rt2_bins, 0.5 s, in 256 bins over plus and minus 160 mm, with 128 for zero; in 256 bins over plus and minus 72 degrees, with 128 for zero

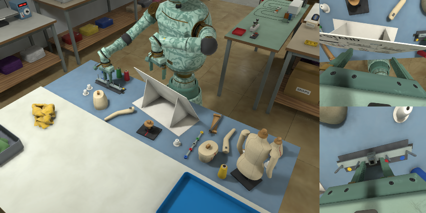R 553 -231 67, 1 0 -100, 27 -96 0, 42. L 426 194 289, 0 0 -100, 0 -100 0, 110. Base. Camera 1212 1195 1135, -47 -59 -66, -78 63 0

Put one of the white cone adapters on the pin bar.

0 170 104 156 131 108 108 151 128 128 128 128 128 128 0 128 128 128
